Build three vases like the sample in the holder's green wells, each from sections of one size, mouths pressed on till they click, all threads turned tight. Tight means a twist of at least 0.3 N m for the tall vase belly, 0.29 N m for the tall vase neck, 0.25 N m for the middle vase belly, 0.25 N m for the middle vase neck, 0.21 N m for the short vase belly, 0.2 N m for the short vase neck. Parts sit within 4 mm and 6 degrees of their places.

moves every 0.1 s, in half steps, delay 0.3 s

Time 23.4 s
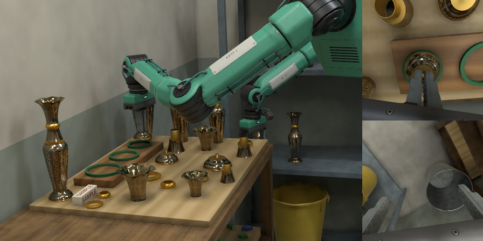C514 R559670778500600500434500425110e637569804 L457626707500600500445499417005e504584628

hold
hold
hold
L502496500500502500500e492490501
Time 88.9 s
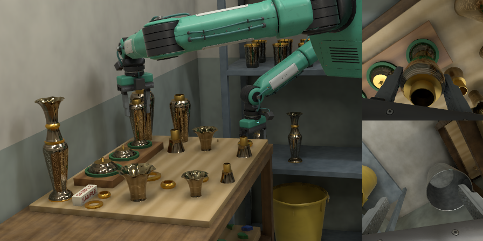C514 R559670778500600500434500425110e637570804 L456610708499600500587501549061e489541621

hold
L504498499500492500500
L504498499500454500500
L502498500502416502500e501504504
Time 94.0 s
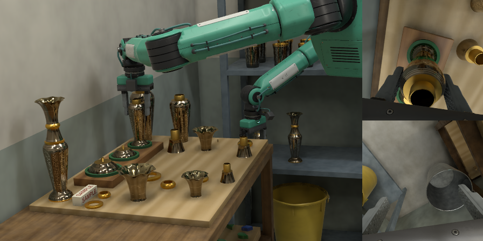C514 R560670778500600500434500425110e637570804 L456611708498600500593502462061e490549621

L504518497498598498500
L504518497498598500500
L504518497496598501500
L504520497496596501500
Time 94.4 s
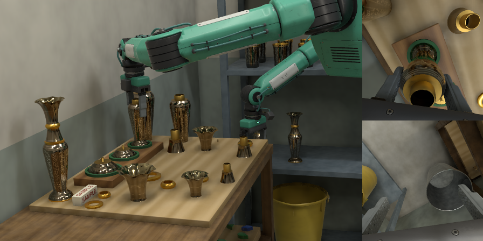C514 R560670778500600500434500425110e637570804 L456611708499600501547501412061e490549621

L505520495498596498500
L505518495498596498500
L503518495498598498500
L503518495496598501500
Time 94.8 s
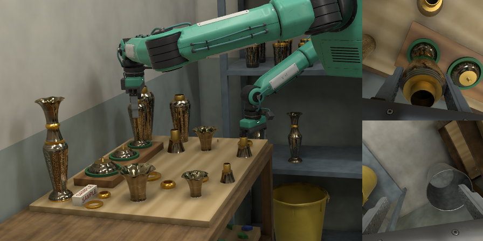C514 R560670778500600500434500425110e637570804 L456611708498600500486500401061e490549621

L503520495498598500500
L503518495498596500500
L503518495498596500500
L503520495496598501500
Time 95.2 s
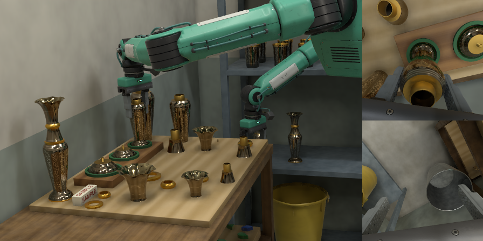C514 R560670778500600500434500425110e637570804 L456611708499600500419499441061e490548621

L503520495496596501500
L503518495498596500500
L501520496498596500500
L501520496498596500500
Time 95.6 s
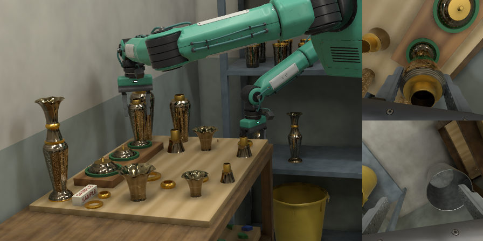C514 R560670778500600500434500425110e637570804 L456611708499600500400499508061e490548622

L501520496498598500500
L501518496498596500500
L501518496498582500500
L503520495498566500500
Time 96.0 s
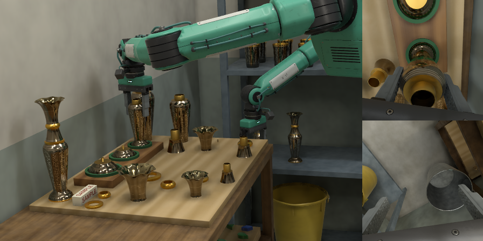C514 R560670778500600500434500425110e637570804 L456611708499600500429499570061e490548622

L503520495500540500500
L503520495500520500500
L504520497498512500500
L504520497498510500500
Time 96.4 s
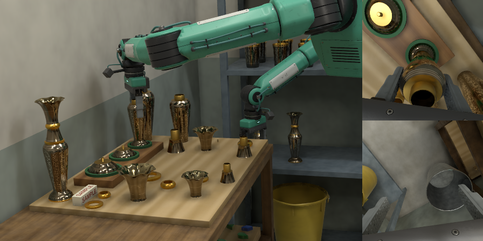C514 R560670778500600500434500425110e637570804 L456611708499600500474500597061e490548622

L503520495500510500500
L503520495500508500500
hold
hold
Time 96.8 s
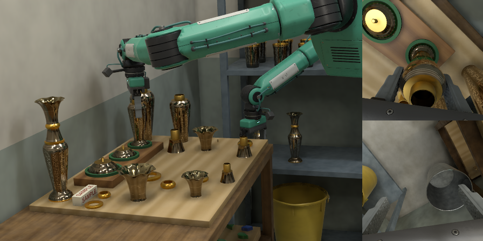C514 R560670778500600500434500425110e637570804 L456611708499600500480500598061e490548622

L500500500500500500500
hold
hold
hold
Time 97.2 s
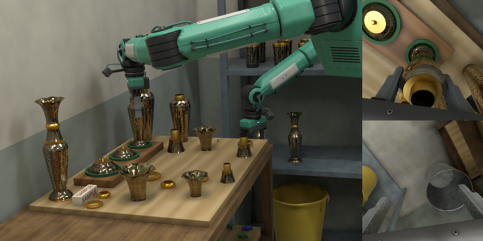C514 R560670778500600500434500425110e637570804 L456611708499600500482500598061e490548622

hold
L502498500500500500500
hold
hold
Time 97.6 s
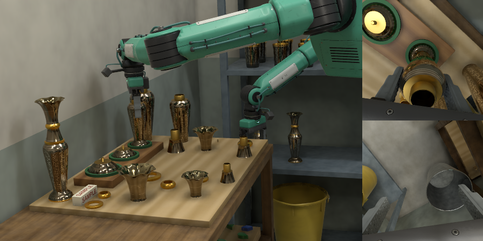C514 R559670778500600500434500425110e637569804 L456611708499600500482500598061e490547622

hold
L504498499500500500534
hold
hold
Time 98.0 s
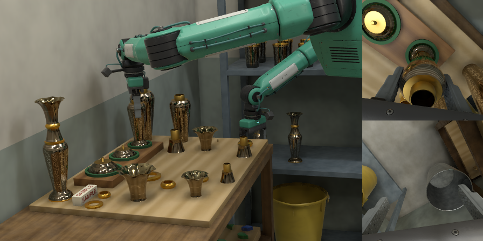C514 R559670778500600500434500425110e637569804 L456611708500600499482501598061e490547622

hold
hold
L504494497500504502500
L503488495
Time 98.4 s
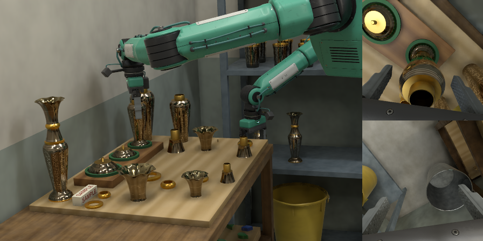C514 R559670778500600500434500425110e637569804 L456611708500600499482501598095e490547622

L504462497
L504434499
L504420501
L509424504500496500500
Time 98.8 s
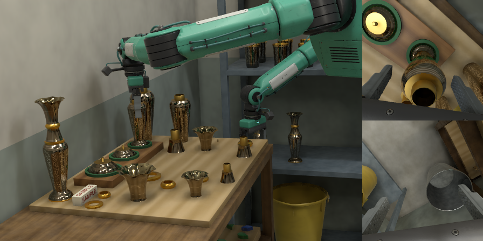C514 R559670778500600500434500425110e637569804 L456608707499600499484501599095e489546621

L521442514500486500500
L535462526500476500500
L547478536500470500500
L557488543500466500500e499496537
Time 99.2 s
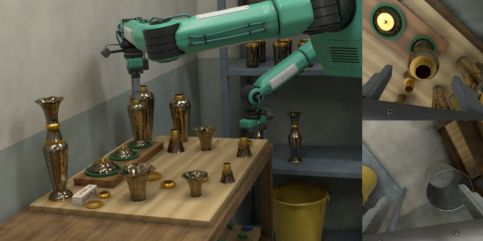C514 R559670778500600500434500425110e637569804 L458593709499600500479500598095e489541621

L561496544500464500500
L561498544500462500500
L559502544500462500500
L559504544500464500500
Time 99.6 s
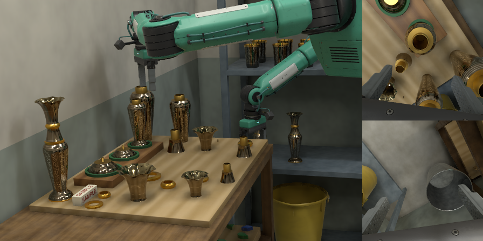C514 R559670778500600500434500425110e637569804 L469590718499600500456500590095e488540627

L559506544500464500500
L557508543500464500500
L554512541502466500500
L547516536502470500500e507510537
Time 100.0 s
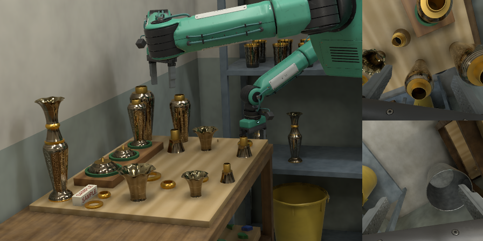C514 R559670778500600500434500425110e637569804 L481591727499600499433500574095e489543635

L535520522500480500500
L521522513500490500500
L511514504
L504504501
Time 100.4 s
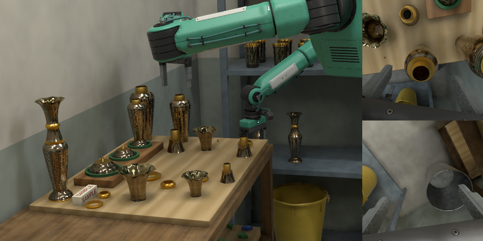C514 R559670778500600500434500425110e637569804 L489595735499600499419499559095e490545641

hold
hold
L500510500
L498524502
L498540502
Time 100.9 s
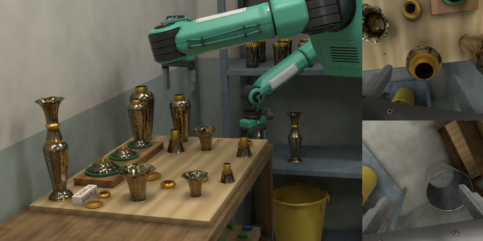C514 R559670778500600500434500425110e637569804 L491597736499600499418499557095e491546643

L500552500
L502560498
L502556498
L502544500
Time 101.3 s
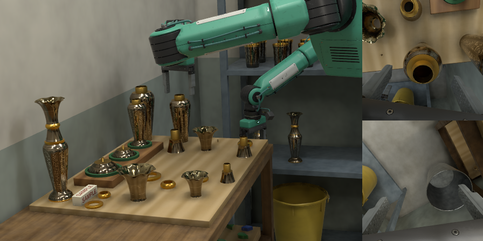C514 R560670778500600500434500425110e637569804 L491604737499600499418500557095e492550644

L502528500
L502512500
hold
hold
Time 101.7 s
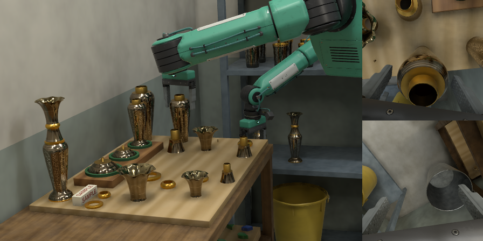C514 R559670778500600500434500425110e637569804 L490615737499600499418500557095e493555644

L502498498500500500460
L502498498500500500460
L502498498500500500460
L502498500500500500460
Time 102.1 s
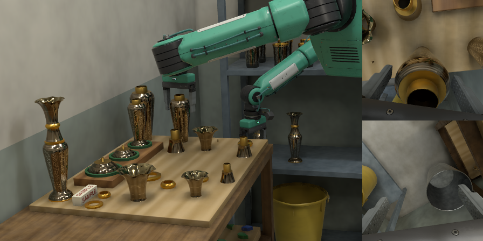C514 R560670778500600500434500425110e637569804 L490616737499600499418499557093e493555644

L502496500500500500490
L502484500500500500490
L502466498500500500490
L502442498e492470503
L503426495500498500500
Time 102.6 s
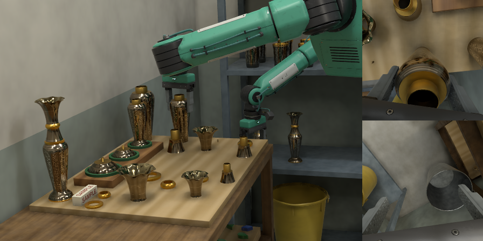C514 R559670778500600500434500425110e637569804 L490616736499600499418500557075e493555644

L506422487500494500500
L510430476500490500500
L512444455500480500500
L511460437500470500500
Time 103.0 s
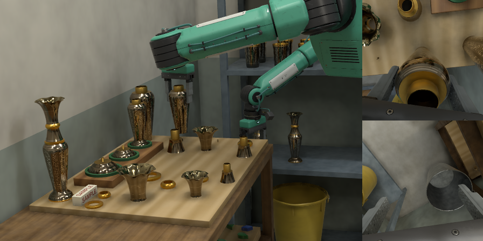C514 R559670778500600500434500425110e637569804 L491604736499600499417500556075e491548643

L509470425500464500500
L504480424500464500500
L496486423500462500500
L490492423500462500500e502492431
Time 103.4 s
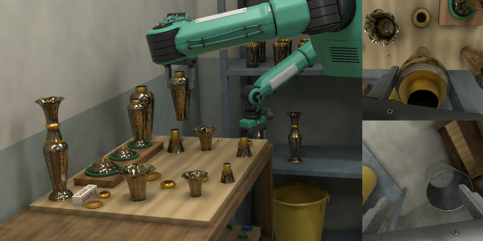C514 R559670778500600500434500425110e637569804 L492594728499600500410499544075e490546635

L482496424500464500500e504488432
L477496427500464500500
L469498430500462498500
L464500435500462500500
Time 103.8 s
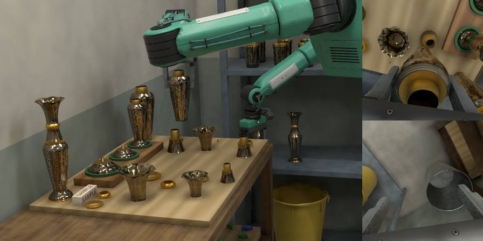C514 R559670778500600500434500425110e637570804 L491591709499600500401499514075e490544615

L456500439500462500500
L451500444500464500500
L444502451500464500500
L440504458500464502500
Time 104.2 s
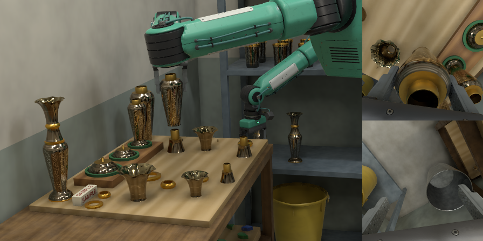C514 R559670778500600500434500425110e637570804 L483591695499600500401499486075e492543601

L434504463500462502500
L433504467500462500500
L431504476498464500500
L430506482498464502500e495498515
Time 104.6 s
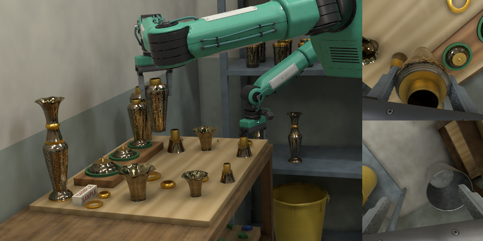C514 R559670778500600500434500425110e637570804 L470593684499600500408499460075e494542594

L431510490500468502500e493498519
L436512495500474502500
L453512498500484502500
L472510503500492502500
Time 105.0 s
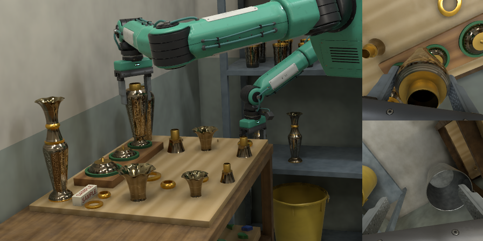C514 R559670778500600500434500425110e637569804 L455595679499600499423499437075e494542595

L490506502
hold
hold
hold
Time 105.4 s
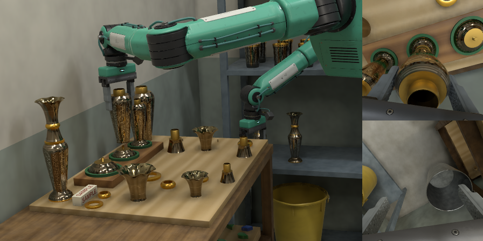C514 R559670778500600500434500425110e637569804 L445598679499600499430499429075e493543598

hold
L504498499
L508502497
L508504497
L504506499
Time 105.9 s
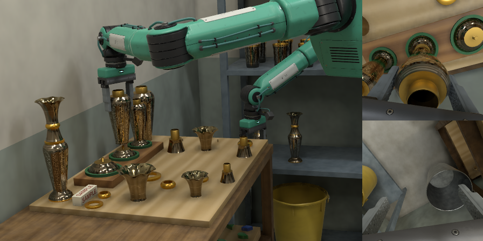C514 R559670778500600500434500425110e637569804 L445598679499600499430499429075e493543598

L502508502
L504508501
L504506499
L504506499
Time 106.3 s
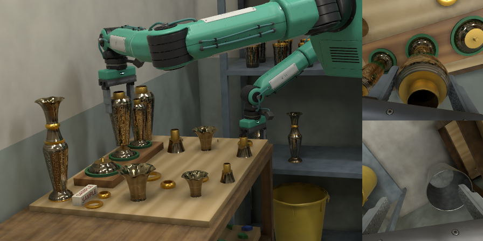C514 R559670778500600500434500425110e637569804 L446600678499600499430499429075e493544598

L504508499
L504508499
L504496499
hold
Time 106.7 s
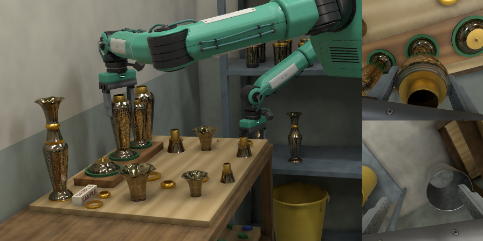C514 R559670778500600500434500425110e637569804 L446603678499600499430499429075e493545598

hold
hold
hold
hold
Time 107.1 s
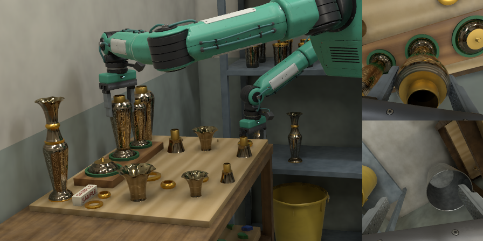C514 R559670778500600500434500425110e637570804 L446603678499600499430499429075e493545598

L502498500500546500500
L502498500500590498500
L502500500498608500500
L502502500498610500500
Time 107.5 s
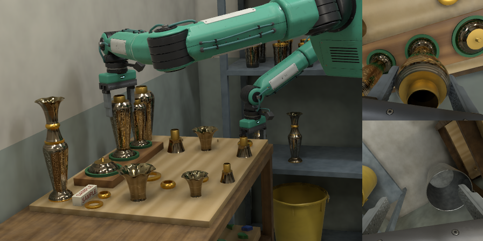C514 R559670778500600500434500425110e637569804 L446603678499600500427499431075e493545598

L502502500500610500500e497494507
L502502500500610500500
L502502500498610500500
L502502500498610500500
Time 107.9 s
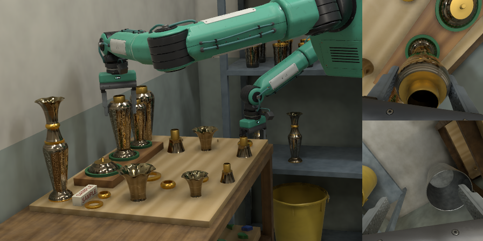C514 R560670778500600500434500425110e637569804 L446603678500600500400500504075e493544598

L502502500500610500500
L504502499500610500500e498494502
L504502499498610500500
L502502500498610500500
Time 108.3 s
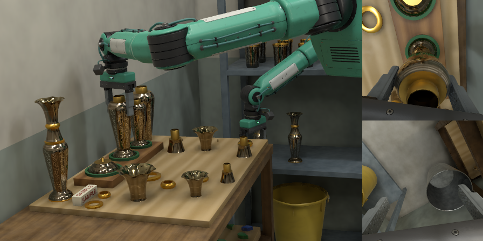C514 R559670778500600500434500425110e637569804 L446603678499600500435500576075e493544598

L502500500498610500500
L504500499498610500500
L504498499498612500500e497492507
L504496499498602500500
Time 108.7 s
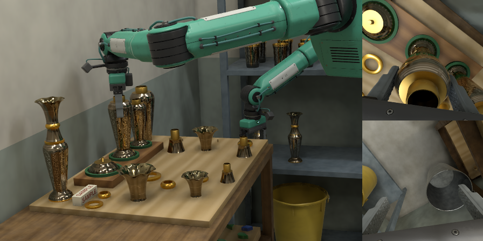C514 R559670778500600500434500425110e637570804 L446603678499600500510500600075e493543598

L504496499498564500500
L504496499498524500500
hold
hold
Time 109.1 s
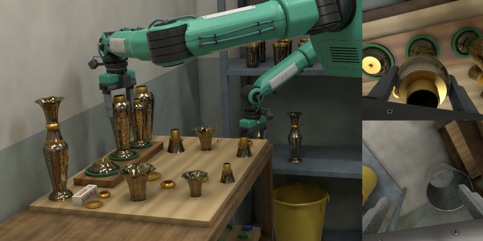C514 R559670778500600500434500425110e637569804 L446603678499600500576501565075e493542598

L502498500500500502511
hold
hold
hold
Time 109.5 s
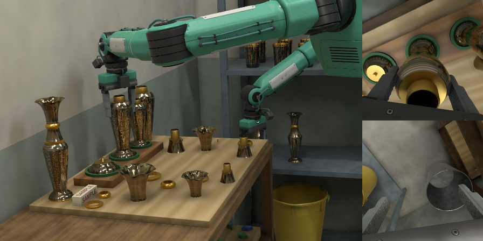C514 R559670778500600500434500425110e637569804 L446603678499600500579501562076e493542598

L504496499500492500500
L504496499500456500500
L502498500500418500500
L502498500500400500500
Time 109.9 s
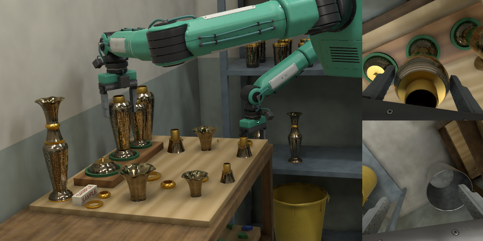C514 R559670778500600500434500425110e637569804 L446603678499600500577501564086e493542598

L504498499500396500500e497502509
L504498501500394500500
L502496502500394502500
L504498499500394502500
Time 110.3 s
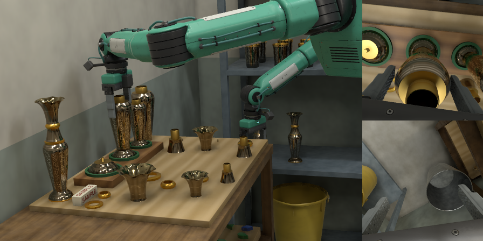C514 R559670778500600500434500425110e637569804 L446603678499600499520501598086e493543598

L504496499502394502500e499502504
L504498499502394500500
L502496500500394500500
L502498500500394500500
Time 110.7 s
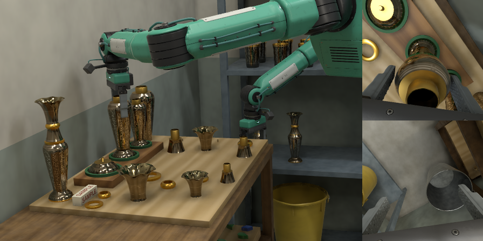C514 R559670778500600500434500425110e637569804 L446603678499600500445500584086e493543598

L502498502500394500500e497500509
L504496501502396500500
L504496501502396502500
L504498499500394500500
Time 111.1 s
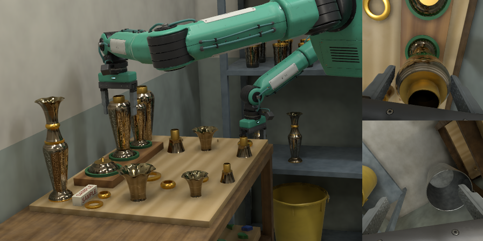C514 R559670778500600500434500425110e637569804 L446603678499600499402499521086e493544598

L502496500500394500500
L502498500500394500500
L504498499500394500500e499504506
L504498499502396500500
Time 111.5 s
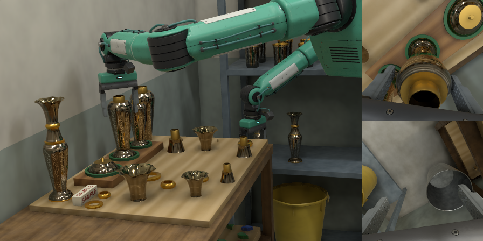C514 R559670778500600500434500425110e637569804 L446603678499600500416499446086e493545598

L502496500502396502500
L504498499500396500500e497502509
L504496501500394500500
L502496502500394502500
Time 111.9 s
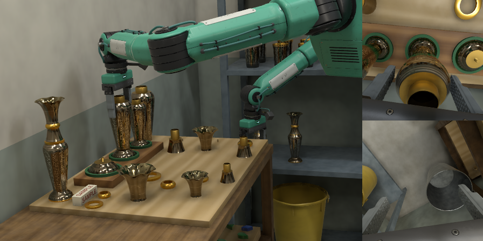C514 R559670778500600500434500425110e637569804 L446603678499600500478500402086e494546598

L502498502502396502500
L504498499502394500500
L504498499502394500500e499506506
L502496500500396500500
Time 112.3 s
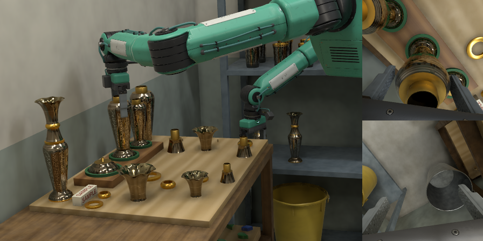C514 R559670778500600500434500425110e637569804 L446603678499600500554500416086e494547598

L502496500500394500500
L504498501500396502500e499504506
L504498501500402502500
L502496500500438500500
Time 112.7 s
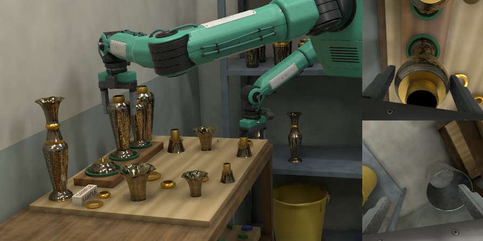C514 R559670778500600500434500425110e637569804 L446603678499600500598500478086e494548598

hold
hold
hold
L504498501500500502460
